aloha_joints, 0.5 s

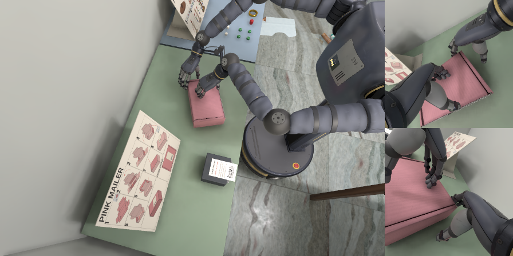R joints 84 33 -127 58 0 29 99, 656 -184 51, 1 27 -96, 67 72 20, 94, tips 15 -7 124, 21 102 125, 4 101 125, -12 102 122, -27 100 105. L joints 71 -2 -85 68 43 -81 78, 576 -101 96, -16 -2 -99, -98 -10 16, 74, tips 15 0 125, 21 -88 126, 4 -90 125, -13 -95 122, -27 -92 108. Torso joints 690. Base. Camera 697 470 973, -3 -38 -92, -100 6 1
[1.235, -0.040, -1.489, 1.182, 0.758, -1.412, 1.365, 0.78, 0.015, 0.000, 0.125, 0.021, -0.088, 0.126, 0.004, -0.090, 0.125, -0.013, -0.095, 0.122, -0.027, -0.092, 0.108, 1.474, 0.577, -2.218, 1.018, -0.008, 0.510, 1.736, 0.98, 0.015, -0.007, 0.124, 0.021, 0.102, 0.125, 0.004, 0.101, 0.125, -0.012, 0.102, 0.122, -0.027, 0.100, 0.105, 0.690, 0.000, 0.000, 0.000]

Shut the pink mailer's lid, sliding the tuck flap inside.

[1.203, -0.047, -1.540, 1.160, 0.654, -1.350, 1.413, 0.96, 0.015, 0.002, 0.125, 0.022, -0.107, 0.123, 0.004, -0.104, 0.126, -0.013, -0.097, 0.122, -0.028, -0.096, 0.106, 1.462, 0.563, -2.214, 0.985, -0.005, 0.532, 1.734, 0.96, 0.015, -0.008, 0.124, 0.021, 0.100, 0.126, 0.004, 0.101, 0.125, -0.012, 0.102, 0.122, -0.028, 0.100, 0.105, 0.689, 0.000, 0.000, 0.000]
